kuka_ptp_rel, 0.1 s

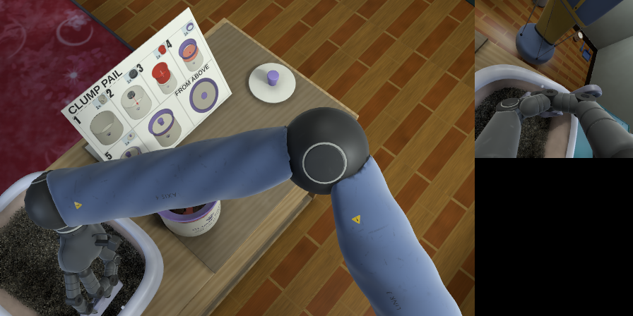R joints 123 8 -124 83 -57 73 45, 703 108 217, -57 22 -79, -42 75 51, 0, tips 0 -2 164, 15 -26 116, -15 32 178. Torso joints 530. Base. Camera 444 -28 1173, 30 -26 -92, -65 -76 0

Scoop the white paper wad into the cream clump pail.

PTP_REL {A1 -0.82, A2 0.45, A3 0.42, A4 0.33, A5 0.45, A6 -1.77, A7 0.08}
